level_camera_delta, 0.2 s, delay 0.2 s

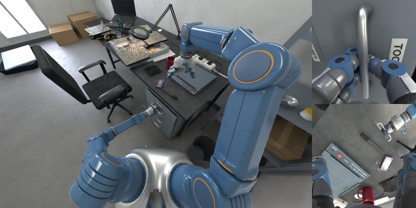R 148 407 484, 0 100 0, -100 0 9, 115, tips 0 -72 116, 15 70 117, -15 70 117. L 5 817 503, 75 25 62, 19 -97 16, 0, tips 0 8 113, 15 -6 119, -15 -6 118. Camera 901, 0 83 56, 100 0 0

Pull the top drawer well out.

R500500499500500500500 L478498481500500500500t500487490i500513492m500512493
